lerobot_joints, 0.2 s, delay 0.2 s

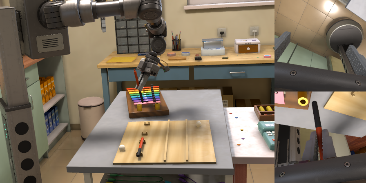R joints 97 35 -126 99 -78 29 -37, 387 -334 951, -56 -5 -83, 7 -100 1, 10. L joints 129 38 -124 110 -72 25 137, 498 308 1156, 0 0 -100, -34 -94 0, 110. Torso joints 816. Base. Camera -386 -1871 1413, 43 86 -27, 89 -46 -7
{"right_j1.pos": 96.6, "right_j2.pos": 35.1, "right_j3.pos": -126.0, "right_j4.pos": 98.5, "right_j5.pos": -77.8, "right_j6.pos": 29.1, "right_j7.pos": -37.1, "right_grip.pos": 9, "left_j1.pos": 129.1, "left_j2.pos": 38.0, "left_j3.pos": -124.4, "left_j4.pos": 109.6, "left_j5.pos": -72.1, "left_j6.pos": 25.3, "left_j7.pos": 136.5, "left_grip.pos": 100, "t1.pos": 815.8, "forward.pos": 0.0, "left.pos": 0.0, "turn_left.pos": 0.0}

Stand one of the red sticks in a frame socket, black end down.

{"right_j1.pos": 95.9, "right_j2.pos": 26.8, "right_j3.pos": -133.7, "right_j4.pos": 86.6, "right_j5.pos": -75.9, "right_j6.pos": 45.1, "right_j7.pos": -39.1, "right_grip.pos": 0, "left_j1.pos": 129.1, "left_j2.pos": 38.0, "left_j3.pos": -124.4, "left_j4.pos": 109.6, "left_j5.pos": -72.1, "left_j6.pos": 25.3, "left_j7.pos": 136.6, "left_grip.pos": 100, "t1.pos": 815.6, "forward.pos": -0.1, "left.pos": 0.0, "turn_left.pos": 0.0}
